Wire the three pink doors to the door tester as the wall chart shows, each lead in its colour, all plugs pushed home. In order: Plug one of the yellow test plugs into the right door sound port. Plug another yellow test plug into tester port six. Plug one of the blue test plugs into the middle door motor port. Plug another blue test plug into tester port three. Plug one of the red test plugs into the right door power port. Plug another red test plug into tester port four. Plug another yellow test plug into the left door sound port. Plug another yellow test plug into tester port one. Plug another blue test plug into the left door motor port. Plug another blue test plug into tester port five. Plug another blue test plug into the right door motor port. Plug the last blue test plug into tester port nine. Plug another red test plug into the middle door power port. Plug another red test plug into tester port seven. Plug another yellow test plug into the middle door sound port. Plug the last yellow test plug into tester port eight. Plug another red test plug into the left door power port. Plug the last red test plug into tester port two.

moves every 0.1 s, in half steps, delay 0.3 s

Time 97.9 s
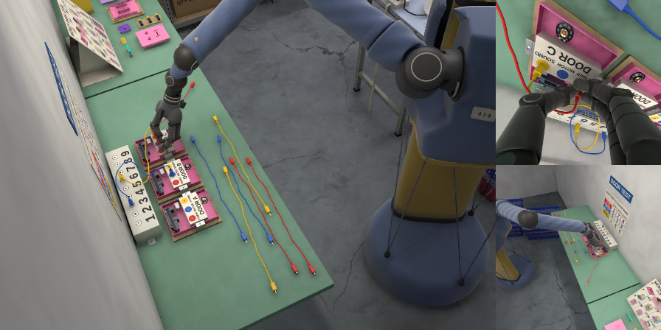C551 R393826544464589472576510436000t500489674i515500670m485514678e513693609

R502502498
hold
hold
R500504498
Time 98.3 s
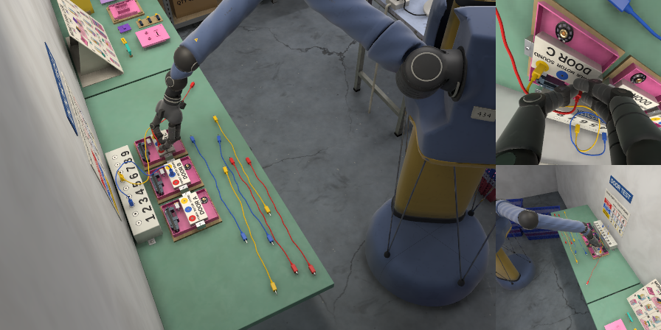C551 R393826544464589471576510435000t500489674i515500670m485514678e513693609

R500508498
R500510496
R500514496
R500516496
R500516496
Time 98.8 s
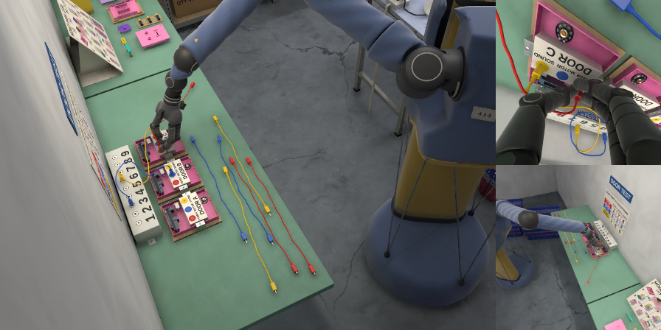C551 R393827544464589471576510435000t500489674i515500670m485514678e512694609

R500518496
R500516496
hold
hold
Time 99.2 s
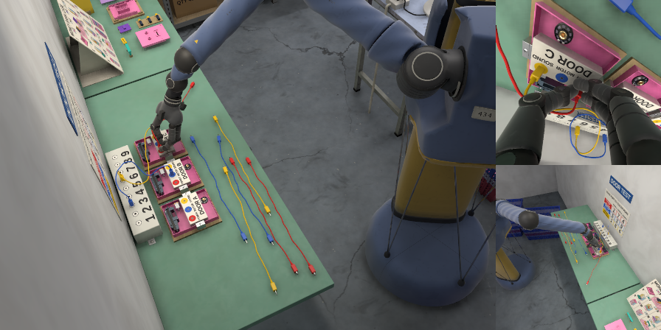C551 R393829544464589471576510435000t500489674i515500670m485514678e512695609

R500504498t500508497i500497498m500486495
R504492498500500500500t500503499i500499500m500495499
R508478502t500499500i500501500m500501500e506500506
R515458509t500498499i500502500m500502499e513488509
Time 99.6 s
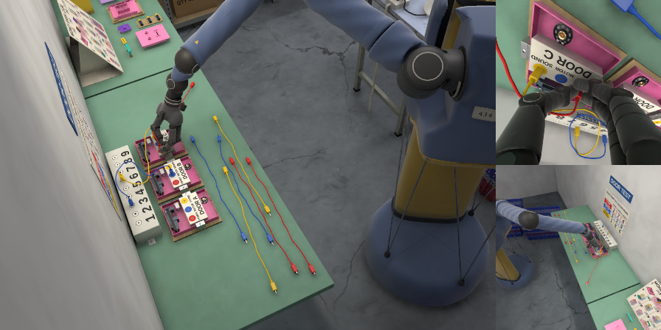C551 R393829544464589471576510436000t500489673i515500670m485514678e512695609

R525428522t500497499i500504500m500502499e529468514
R532410534502498498500t500496500i500505501m500504499e537454512
R529410552513492491500t500494502i500511505m500504500
R522422565523488481500t500494502i500512506e497428452
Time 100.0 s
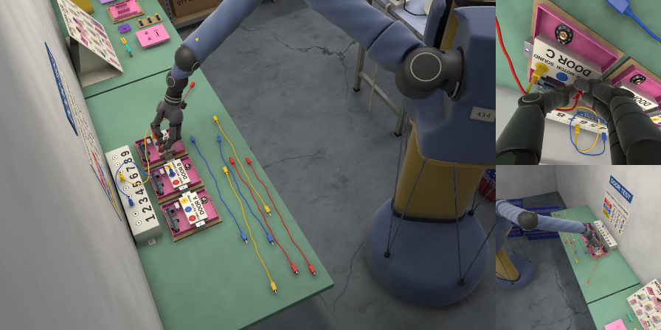C551 R394823546464589471576510435000t500488673i515502670m485516678e517690612

R518444573532482474500t500495503i500512506e470452436
R513462577536480468500i500508504e450480431
R510476571536482470500t500498501i500505502e439494422
R510482563534484472500i500503501e434486406
